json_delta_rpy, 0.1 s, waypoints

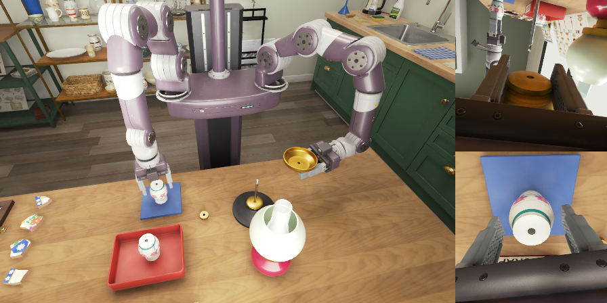R 328 -280 881, 0 1 -100, -17 98 1, 77. L 402 182 961, 16 -96 -22, 99 16 1, 55. Base. Camera 901 -139 1525, -73 13 -67, 18 98 0

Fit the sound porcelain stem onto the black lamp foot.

{"right": {"position": {"x": 0.1, "y": -0.2, "z": -20.5}, "rotation": {"roll": -0.7, "pitch": 0.4, "yaw": 0.3}}, "left": {"position": {"x": 0.0, "y": 0.7, "z": 0.3}, "rotation": {"roll": -0.4, "pitch": 0.0, "yaw": 0.5}, "grip": 0.54}}
